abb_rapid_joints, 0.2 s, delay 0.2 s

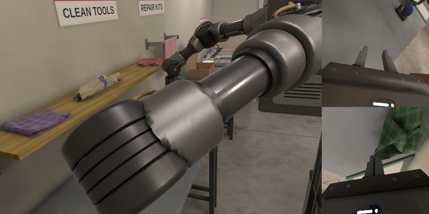R joints 82 33 -123 71 -61 -20 -136, 591 -449 95, 17 -41 -90, 98 3 17, 2. L joints 74 63 -121 108 -1 4 -101, 476 266 154, 37 -69 -63, -74 -63 25, 39. Torso joints 939. Base. Camera 128 759 637, 38 -84 -38, -92 -38 -8
T_ROB_R: MoveAbsJ [81.6,32.8,-123.1,71.4,-60.9,-20.2,-136.1], vmax, fine, tool0;
T_ROB_R: g_MoveTo 1.8;
T_ROB_L: MoveAbsJ [73.7,63.1,-121.4,108.3,-0.9,3.6,-100.6], vmax, fine, tool0;
T_ROB_L: g_MoveTo 39.0;
Set_torso [938.5];
Set_base [0.0,0.0,0.0];

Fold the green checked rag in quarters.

T_ROB_R: MoveAbsJ [87.5,37.3,-120.1,85.5,-72.1,-22.0,-122.0], vmax, fine, tool0;
T_ROB_R: g_MoveTo 0.0;
T_ROB_L: MoveAbsJ [70.9,62.7,-121.2,109.2,4.5,3.0,-109.9], vmax, fine, tool0;
T_ROB_L: g_MoveTo 42.0;
